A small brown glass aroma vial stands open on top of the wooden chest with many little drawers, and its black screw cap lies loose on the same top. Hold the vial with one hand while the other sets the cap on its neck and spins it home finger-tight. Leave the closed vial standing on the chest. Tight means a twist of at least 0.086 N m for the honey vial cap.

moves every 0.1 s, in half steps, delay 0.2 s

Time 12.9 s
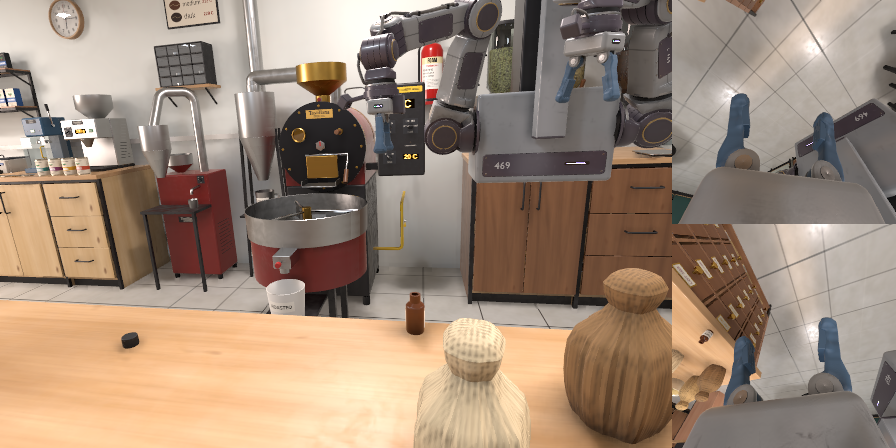C515 R524518454502600496529503596072e578451483 L606499424496600502464497593072e655454458

hold
B502496501
B508487502
B515474504
B521462505
B526454507
B529450507
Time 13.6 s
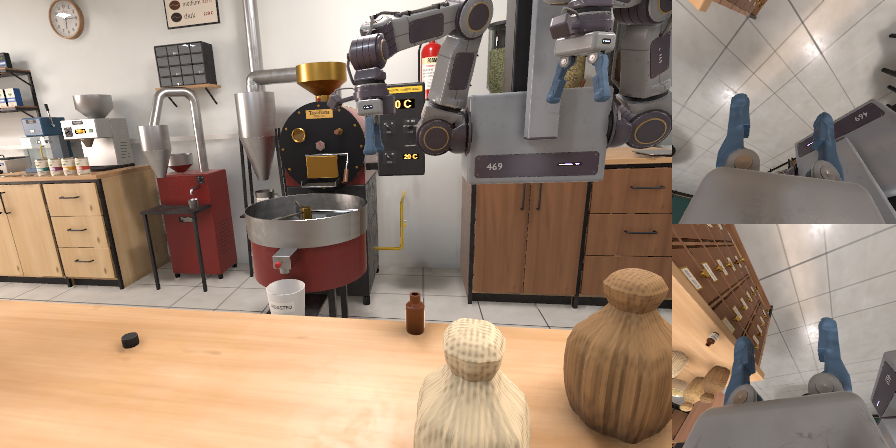C515 R517518451502600496528503596072e572451480 L599499421496600502464497593072e649454456

B529449508
B527452507
B524459506
B518469505
B510481503
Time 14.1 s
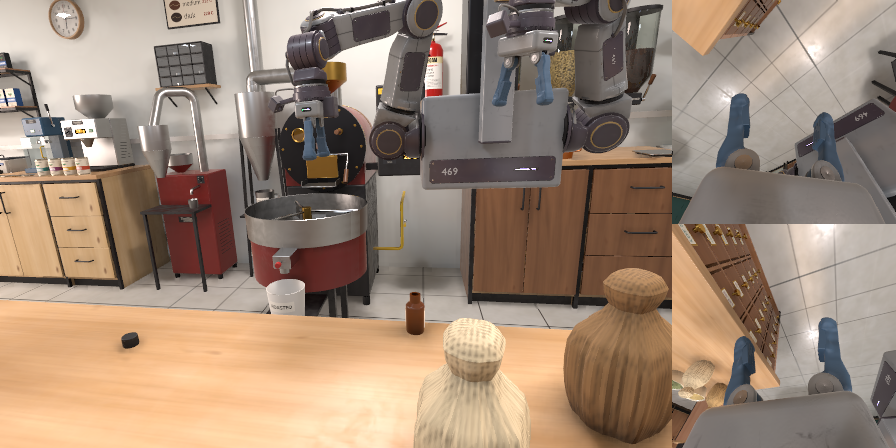C515 R488518438502600496525503597072e544451470 L571499411496600502461497592072e622454447

B503493501
hold
hold
hold
hold
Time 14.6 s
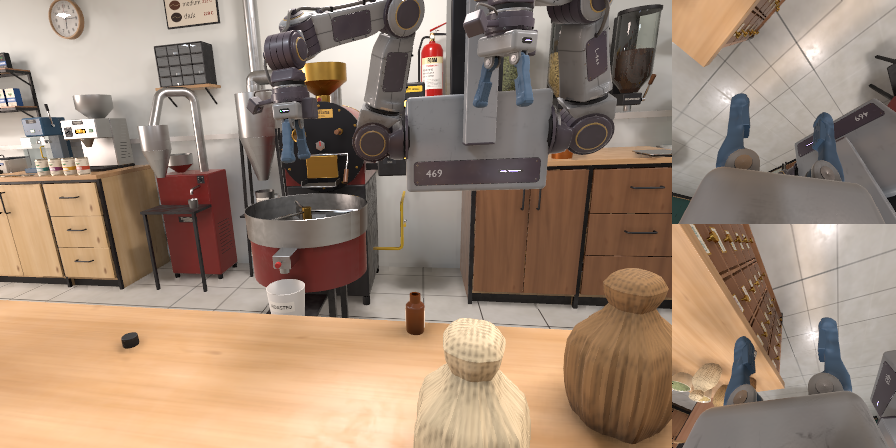C515 R482518435502600496525503597072e534451466 L564499408496600502460497592072e612454444

hold
R498500499500500500466 L500502500500500500478
R492504493497496501500 L495508496499500504500
R483510483496490505500 L489516490495498507500
R466522465492482512500 L480532480490498516500e541510449
R447534445485472518500 L468548470486496522500e558520427
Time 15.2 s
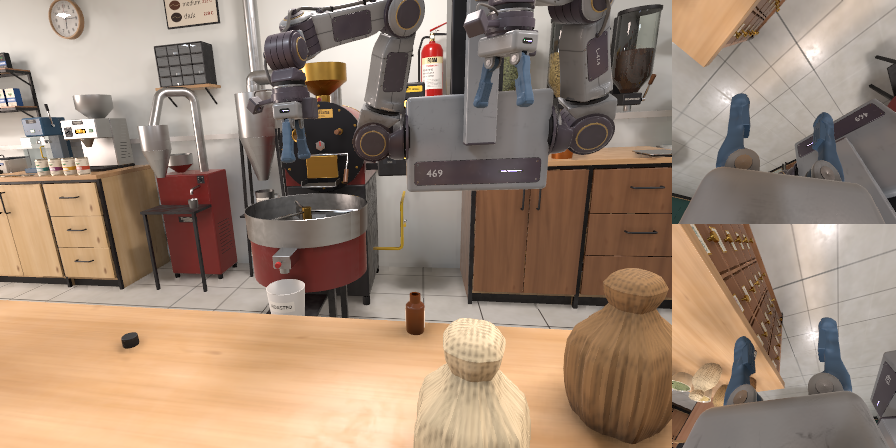C515 R481518435502600496524504597071e534451466 L564500408496600501460497592069e612454444

R427548423481462525500 L453566458480494533500e566534409
R411558409479452531500 L443580450475492542500
R400566399478448537500 L437588446472490549500
R397570395479446541500 L435592445470490553500
R395574395479446546500 L434596447472492554500
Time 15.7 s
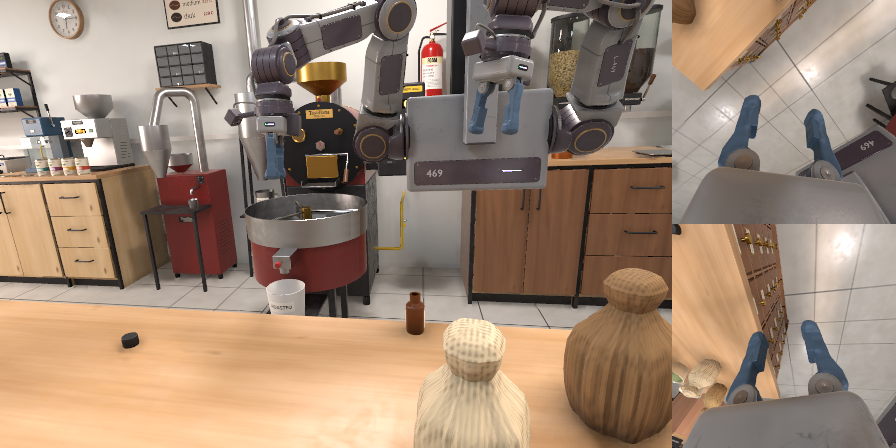C515 R470525424493599486504514599038e527453457 L558510402482598491458501591050e621458430

R397576395481446548500 L435598449472492554500
R399578396484446550500 L439600451472492554500
R400582399486448552500 L442602454472492554500
R401586401488450553500 L446602455472492554500
R406588405489452554500e448608433 L450602457473494552500
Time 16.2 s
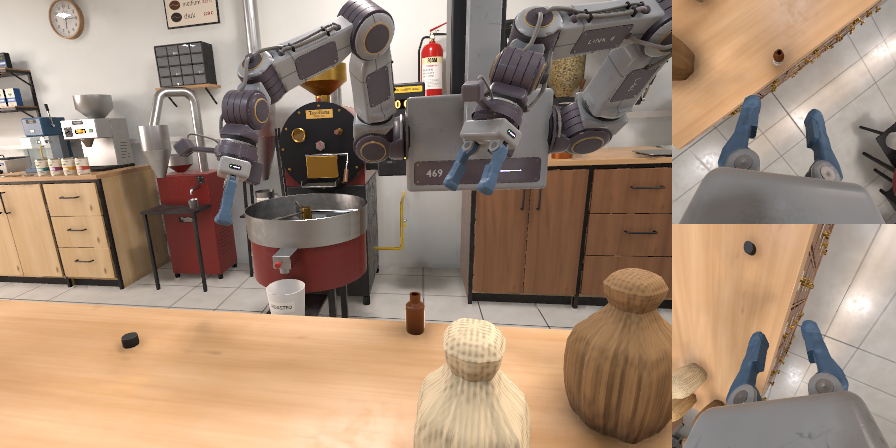C515 R450540403474591468463521591038e514464441 L545530391452583471453503588050e628472414

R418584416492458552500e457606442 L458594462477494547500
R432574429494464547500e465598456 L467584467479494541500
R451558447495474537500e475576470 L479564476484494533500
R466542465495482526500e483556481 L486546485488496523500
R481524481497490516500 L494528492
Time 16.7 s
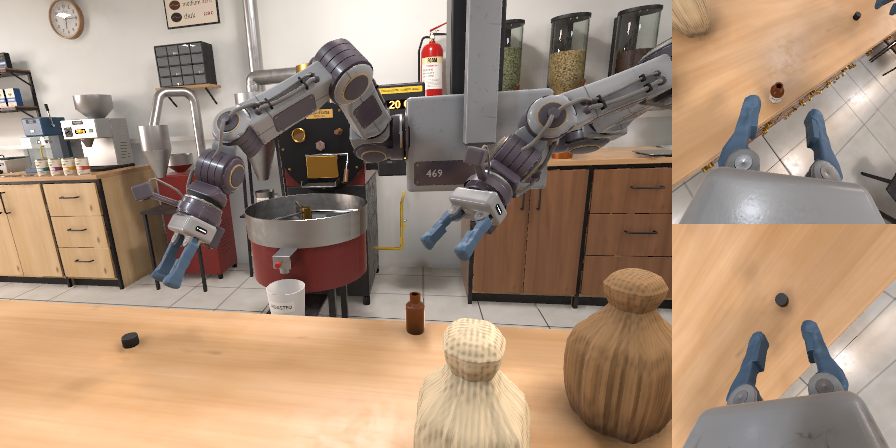C515 R432557385457577453432507573038e504483429 L535549382430557457449501586050e628492404

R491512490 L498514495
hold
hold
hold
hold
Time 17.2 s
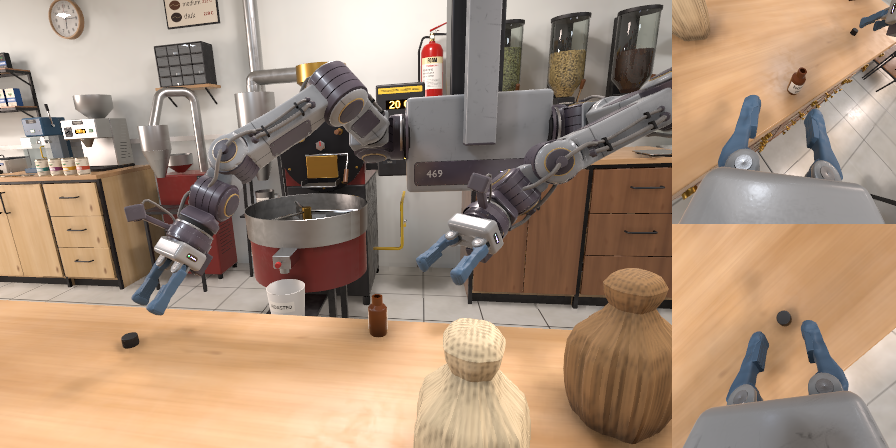C515 R428562380453571448426500567038e501490427 L533555380425547453447500585050e628499402

R499504497 L492506499499500502500
R496508494 L480514495498502506500
R491516490 L460524492495502509500
R486522485 L443532486493504513500
R485526482500498500500 L433538485490504516500
R483528481 L428540483490506518500
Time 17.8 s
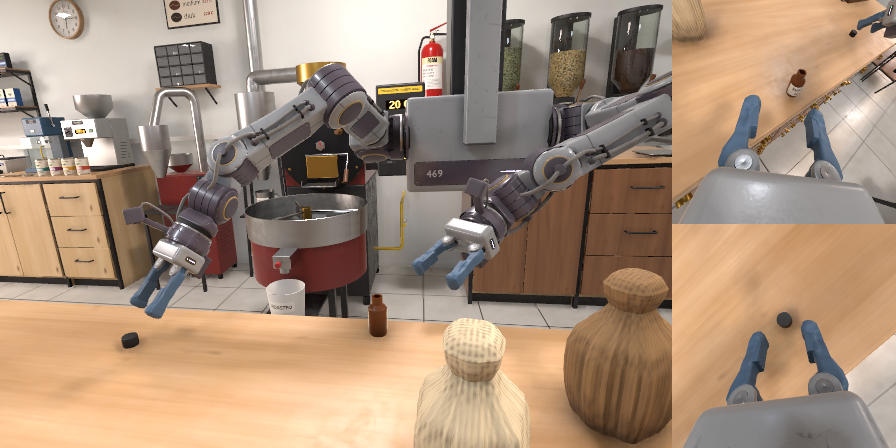C515 R427563379453571448426500568038e501492426 L530557379424545453447500585050e626502401

R485526482 L430538482490504518500
R485526482 L435534481490504516500
R486520485 L443526482491504514500
R489518488 L453520483
R493512491 L466514488
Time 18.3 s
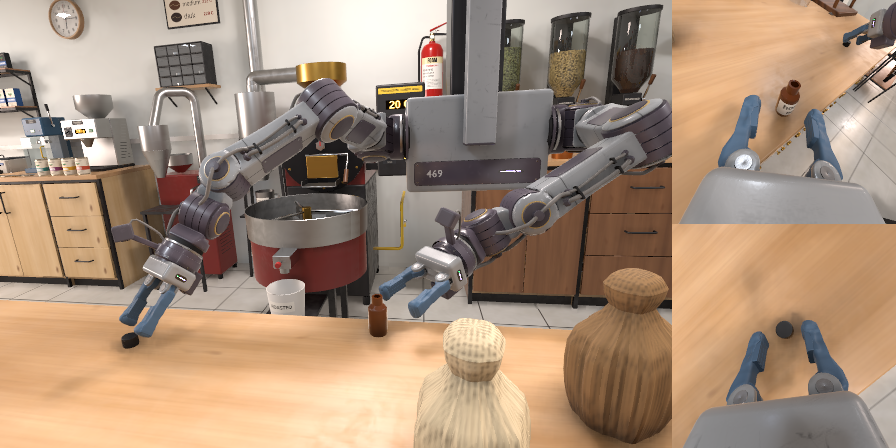C515 R424568376453571448426500567038e496497426 L517564376419534453450500587050e615514402

R496510494 L477508492499500504500
hold
L495502496
hold
hold
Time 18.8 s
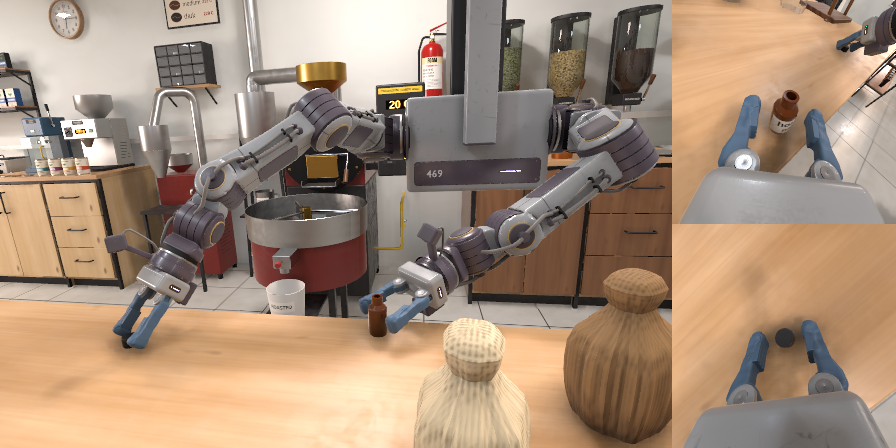C515 R423571374453571448426500567038e494501427 L510567373417529453451500587050e608520405

hold
R500500500500500500462 L500500500500500500460
L500500500500500500460
L500500500500500500460
hold
L500500500500500500460
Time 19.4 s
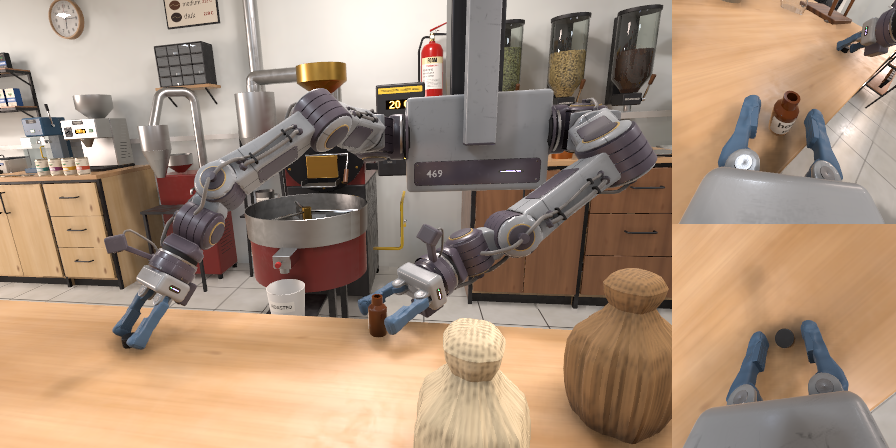C515 R423571374453571448426500567035e494501427 L510567373417529453451500587049e608520405

L500500500500500500464
hold
hold
hold
hold
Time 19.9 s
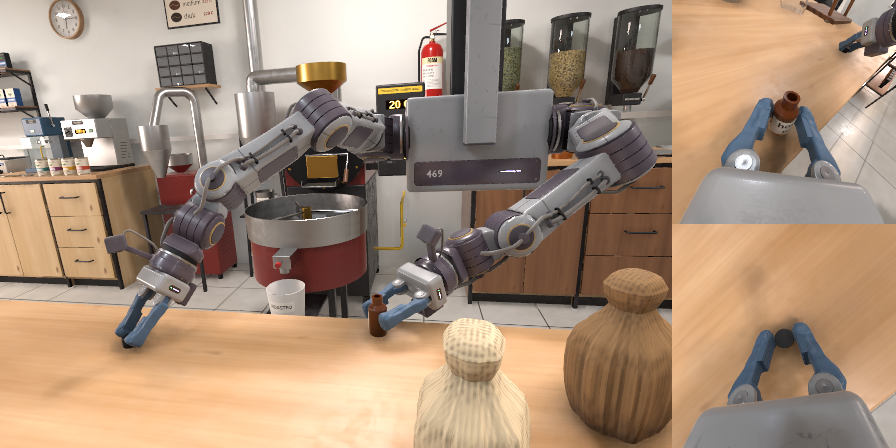C515 R423571374453571448426500567020e494501427 L510567373417529453451500587023e608520405

R500498500
R500494500500498500500 L500498500
R503488499 L500496500500502500500
R511476498503494499500 L500494500500504500500
R523466495503490499500 L501490498500506500500
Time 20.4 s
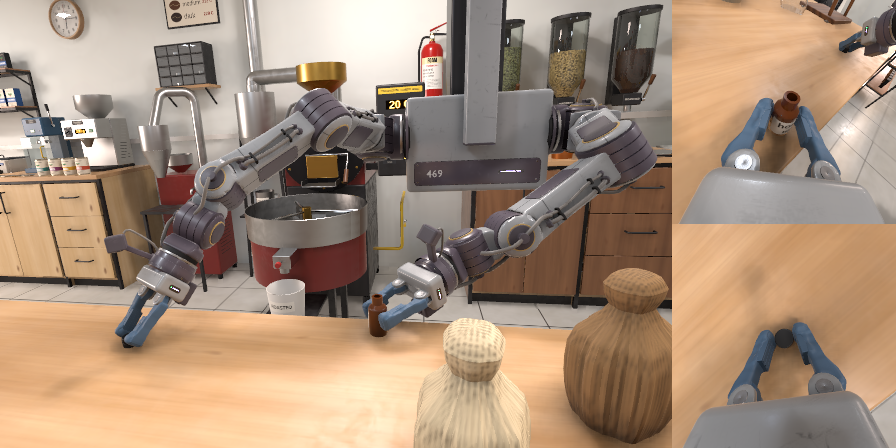C515 R423571374453571448425500567020e494500427 L510567373416529453451500587023e608520405

R543458494503486499500 L503486497500508500500
R560452492503484499500 L508482496500508500500
R584452490505480498500 L511482493501510498500
R603452486505476498500 L515482493501512498500
R618454485505474498500e582448497 L519484490500514500500
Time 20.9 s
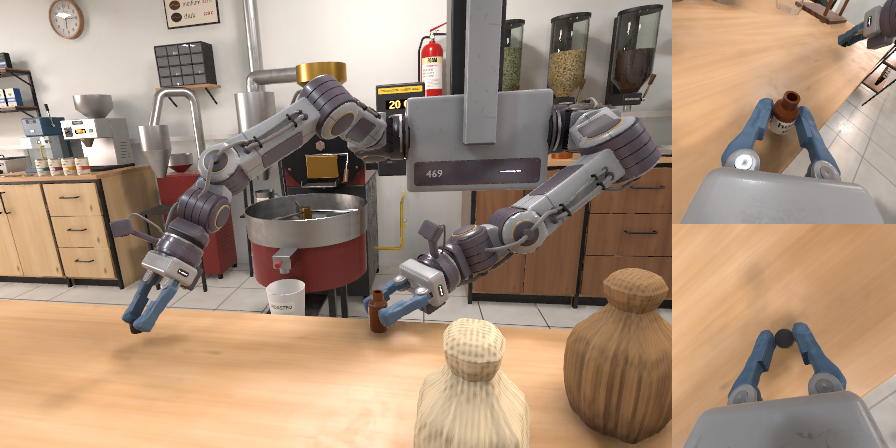C515 R428564373457572445421500562020e498494426 L510565373415529456454500589023e609518404

R629458484503472497500e587454499 L522486487500516500500
R635462484503472497500 L524490485500516500500
R638466483503470497500 L525492483500516500500
R638470481503470497500 L525494483500516500500
R638474481503470497500e567452528 L525496483500514500500
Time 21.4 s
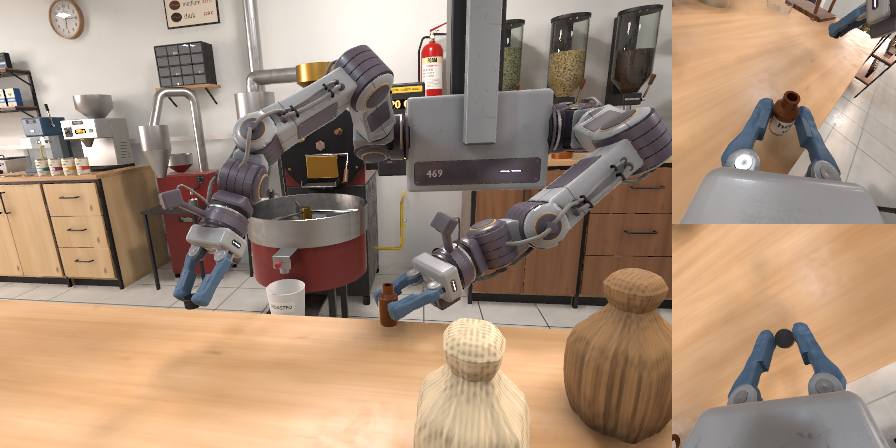C515 R451555370468574441412499547020e514484426 L513562371411530465463500593023e614515403

R640478482503470497500e551444537 L525498483500514500500
R641478484503470499500e537438545 L524498485500514500500
R642480483501470498500e530442547 L525498483500516500500
R644482483500468500500e522448546 L525500483500516500500
R640486482498468499500e511454542 L525500483500516500500
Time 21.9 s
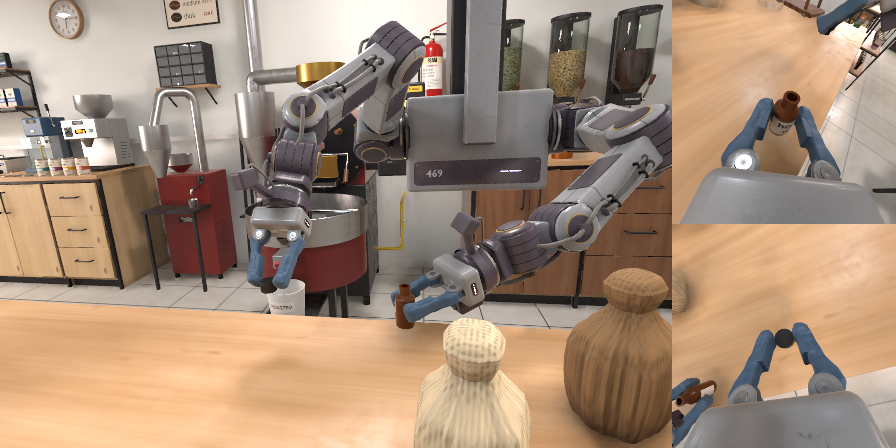C515 R478550367481575437404500529020e527474431 L518561367408530474472500596023e618515402

R635490484498470499500e500460536 L525502483500514500500
R626492485498470499500e492470529 L524502485500514500500
R617494486498470499500e486478522 L524502485499514502500
R604498488496470499500e480486514 L524502487499514502500
R595502489496472499500e483492507 L521500488499512502500
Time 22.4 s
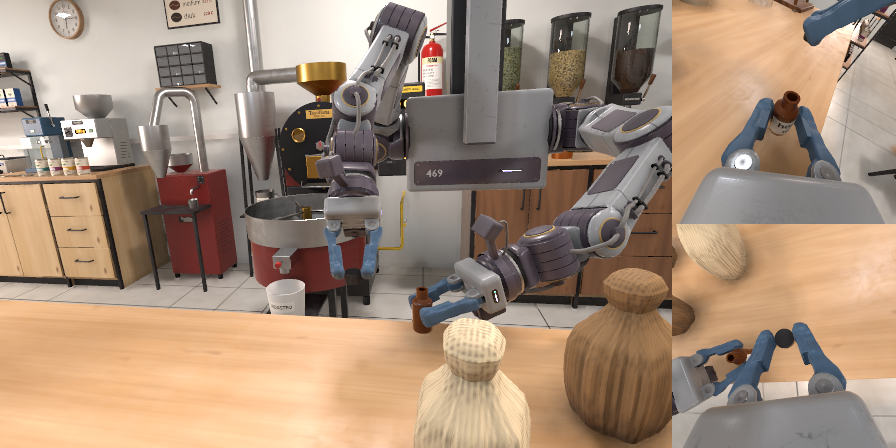C515 R505547363494574433400500508020e530465439 L523561364406530484483500598023e621516401

R582504491496474499500e483498500 L517500489500510500500
R568506492496478499500e482502496 L512500491500508500500
R555510494496482499500e487504493 L509500493500506500500
R542512496496486501500
R529512497497488501500
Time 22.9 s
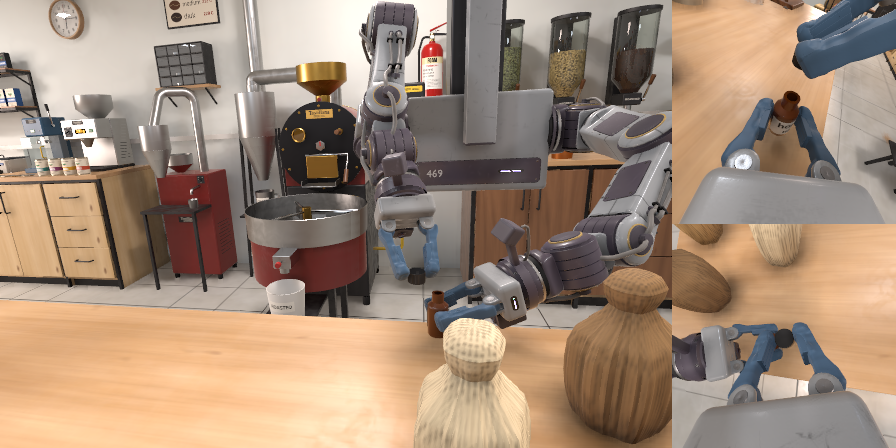C515 R524548361507573432401500490020e527464441 L527562362405529491491500600023e622518401

R520510498498492499500
hold
hold
hold
hold
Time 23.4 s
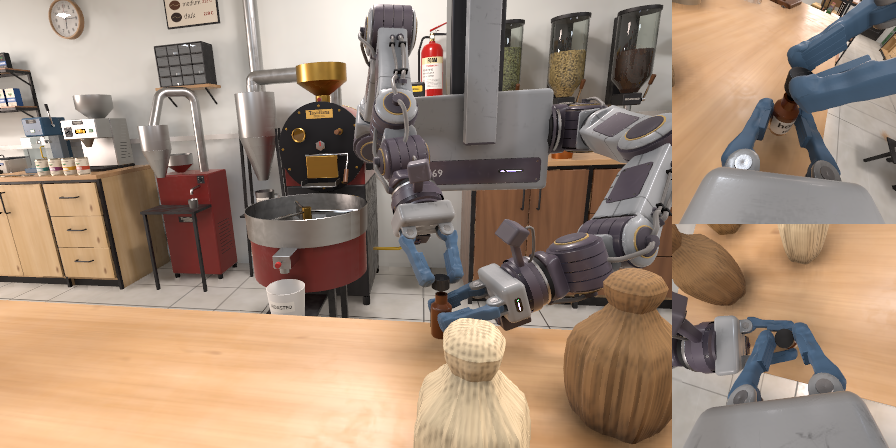C515 R530550361512572431402500482020e526465439 L528562361405529493492500600023e622518401

hold
R501504498
R499508496
R499510496
R499510497
R500510500
R500510500
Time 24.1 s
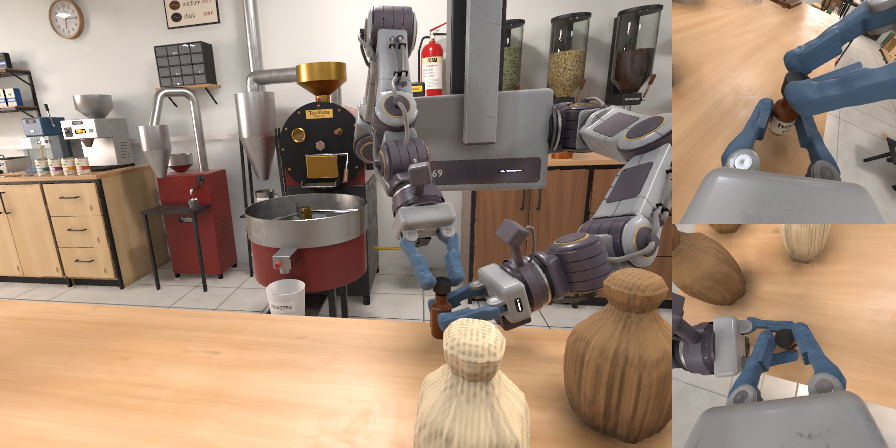C515 R530551360513571431402500482020e526466439 L528562361405529492492500600023e622518401

R500510500
R500510500
R500510500
R500512500
hold
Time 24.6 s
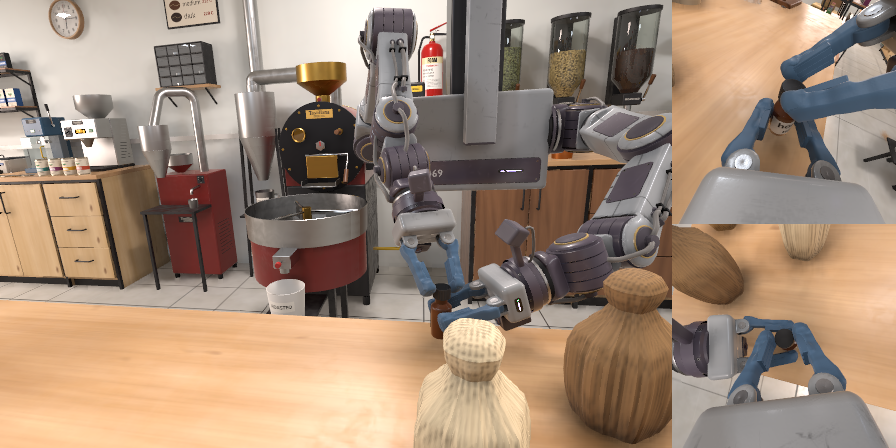C515 R530553360513571431402500482020e526467438 L528562361405529492492500600023e622518401

hold
R500498500 L500498500
L500498500500500500500
hold
hold
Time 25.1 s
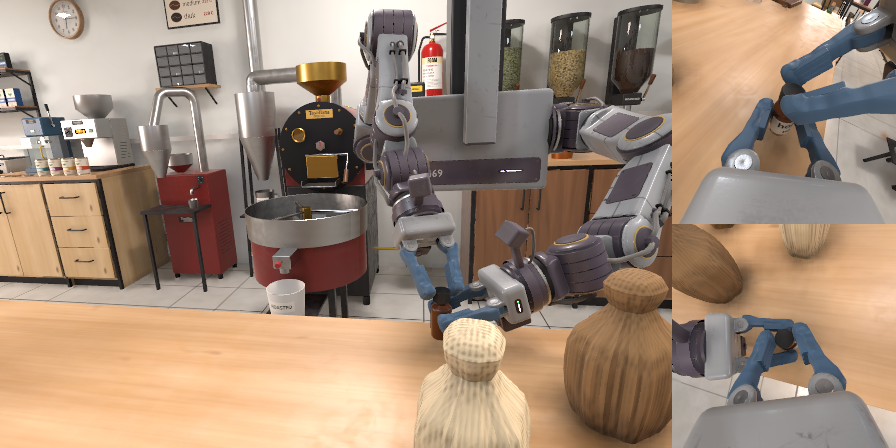C515 R530554360513571431402500482020e526467437 L528562361405529493492500600023e622518401

hold
hold
R500500500500500500514
hold
hold
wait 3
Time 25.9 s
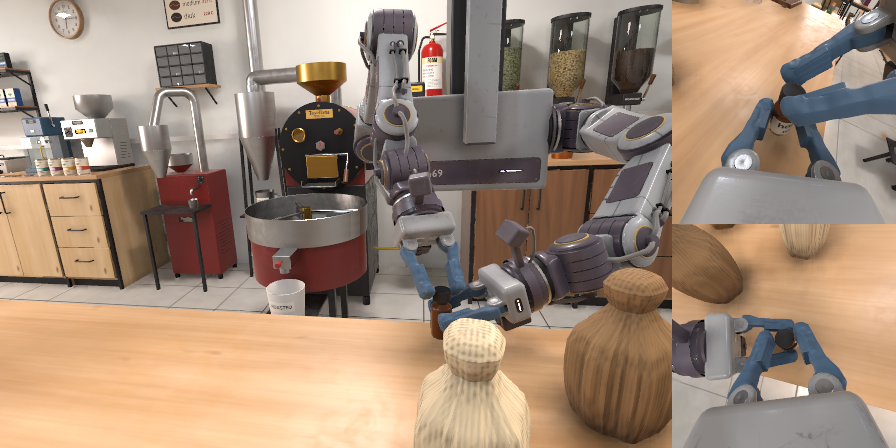C515 R530553360513571431402500482025e526467437 L528562361405529492492500600023e622518401

R500500500506500502500
R500502500514500503500
R502502501528500506500
R502504501545500510500
R501504503559490514500
